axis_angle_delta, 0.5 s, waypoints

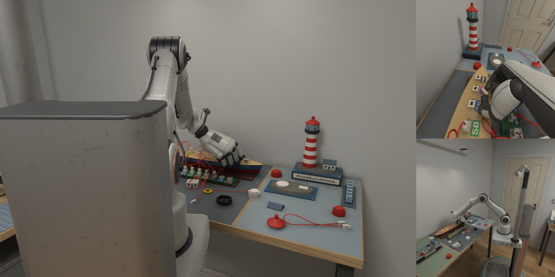R 718 -151 56, 42 -24 -88, -51 -86 -1, 5, tips 25 47 154, 25 86 157, 9 62 104, -14 58 92, -31 54 83. Base. Camera -491 -192 534, 95 11 -29, 11 -99 -2

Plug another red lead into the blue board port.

position: 0.3 -0.1 0.0; rotation: -0.52 -0.85 -0.06 14.3; gripper: 0.5; thumb: 0.0 0.0 0.1; index: 0.0 -0.1 0.0; middle: 0.0 0.0 0.1; ring: 0.0 -0.1 0.1; little: 0.0 0.1 0.1
base: 0.0 0.0 0.0
